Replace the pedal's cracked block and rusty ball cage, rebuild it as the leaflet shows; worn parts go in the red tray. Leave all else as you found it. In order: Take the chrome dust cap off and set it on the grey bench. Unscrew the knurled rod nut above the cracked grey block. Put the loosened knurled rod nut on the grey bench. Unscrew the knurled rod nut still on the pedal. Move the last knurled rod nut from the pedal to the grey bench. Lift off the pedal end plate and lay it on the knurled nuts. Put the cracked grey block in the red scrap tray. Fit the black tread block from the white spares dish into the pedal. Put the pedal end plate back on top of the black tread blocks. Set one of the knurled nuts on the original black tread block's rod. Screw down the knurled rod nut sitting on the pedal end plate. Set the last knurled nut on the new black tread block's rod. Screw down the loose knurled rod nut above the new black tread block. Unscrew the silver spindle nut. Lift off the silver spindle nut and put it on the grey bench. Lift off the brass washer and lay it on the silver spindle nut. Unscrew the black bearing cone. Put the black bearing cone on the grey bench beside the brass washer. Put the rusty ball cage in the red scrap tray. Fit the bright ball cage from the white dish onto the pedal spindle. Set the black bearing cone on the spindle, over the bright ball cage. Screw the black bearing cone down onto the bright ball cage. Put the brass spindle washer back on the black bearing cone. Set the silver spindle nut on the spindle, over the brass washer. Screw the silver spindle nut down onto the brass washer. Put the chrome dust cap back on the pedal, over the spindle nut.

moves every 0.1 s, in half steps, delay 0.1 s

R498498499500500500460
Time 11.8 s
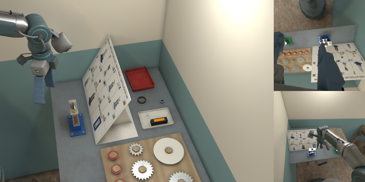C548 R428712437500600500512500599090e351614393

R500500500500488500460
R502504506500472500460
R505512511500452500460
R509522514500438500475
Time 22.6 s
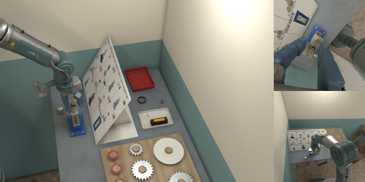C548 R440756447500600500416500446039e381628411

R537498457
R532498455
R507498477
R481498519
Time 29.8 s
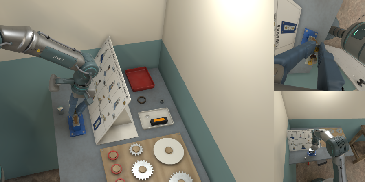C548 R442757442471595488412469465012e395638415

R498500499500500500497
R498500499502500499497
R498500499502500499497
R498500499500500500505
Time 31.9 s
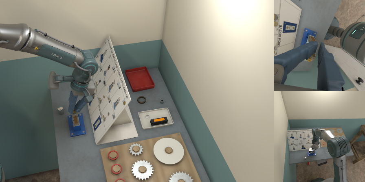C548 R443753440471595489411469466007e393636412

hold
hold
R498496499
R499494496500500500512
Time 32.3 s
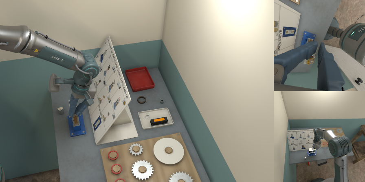C548 R444753438471595489411469466007e393636412

hold
hold
hold
hold
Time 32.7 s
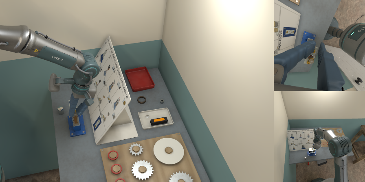C548 R444752438471595489411469466019e393636412

hold
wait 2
R492494507503494491519
R486494517507488483500
R482494524511484476500
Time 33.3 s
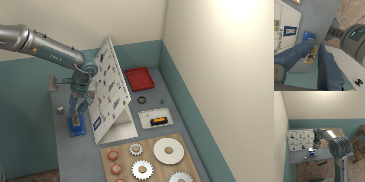C548 R443752440477597490411474462020e390633411

R483498526513482473500
R485500526513482475500
R486502521512484479500
R489502518510488484500
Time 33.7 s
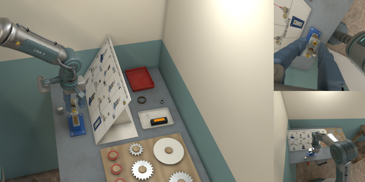C548 R440753444493600496413491451038e382629411

R490504514509490487500
R494512508
R499520502
R502516499
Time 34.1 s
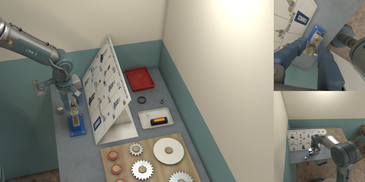C548 R439756447500600500416500446038e379627411

hold
hold
hold
R509498483
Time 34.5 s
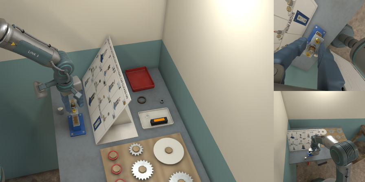C548 R439756447500600500416500446038e380627411

R520498471
R525498478
R516498499
R498498521
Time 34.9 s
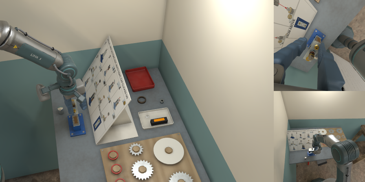C548 R443757443499600500416500446038e382628410

R486496536
R482496529
R485496513
R497496505
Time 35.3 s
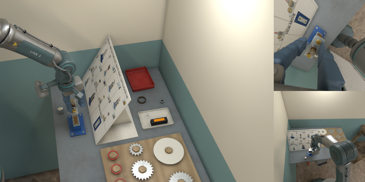C548 R440757448500600500416500446038e381628412

R508496500
R524496476
R536496453
R530498455
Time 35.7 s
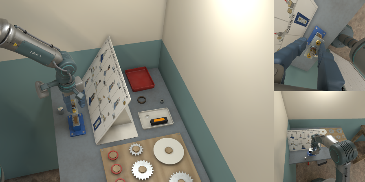C548 R443756444498600500416499446038e383629410

R506498477
R480498517
R464496545
R476496543
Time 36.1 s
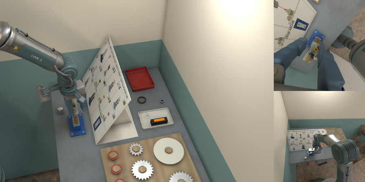C548 R442757444500600500416500446038e382628409

R501496518
R525498478
R537498451
R528498454
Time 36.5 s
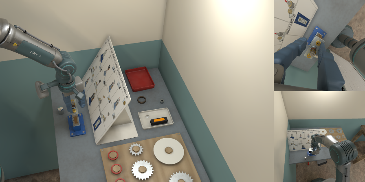C548 R442756445499600500416499446038e382628411

R504498480
R477496520
R461496543
R469496537
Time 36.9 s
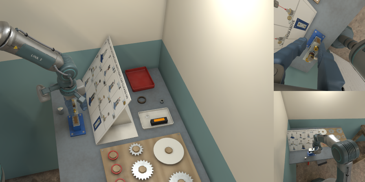C548 R442756444500600500416500446038e382628409

R488498514
hold
hold
R505498503
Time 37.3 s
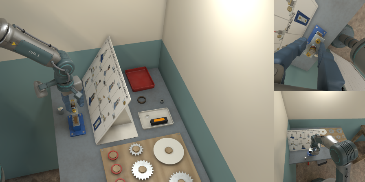C548 R440757447500600500416500446038e380628411

R515498502
R528498477
R538498453
R528498456
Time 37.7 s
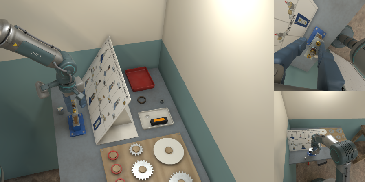C548 R442757445499600499416499446038e382628411

R503496482
R477496520
R461496543
R469496537
